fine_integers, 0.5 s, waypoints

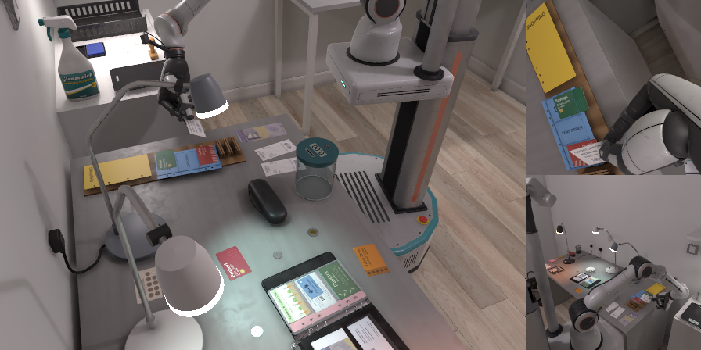R 676 130 80, -40 85 -35, 49 -12 -86, 0, tips 22 57 177, 24 74 178, 9 64 90, -15 60 80, -31 59 73. Base. Camera 618 1254 809, -11 -74 -66, -99 16 -1
67626,13000,8005,-17539,-7938,256,0,2186,5671,17655,2351,7353,17840,912,6351,8968,-1460,6001,7980,-3117,5904,7255,0,0,0

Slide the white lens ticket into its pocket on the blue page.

70900,12619,5945,-20123,-2548,3980,0,2287,6524,17352,2502,6432,17534,910,6300,9024,-1466,6016,8016,-3034,5885,7292,-10,-3,-1
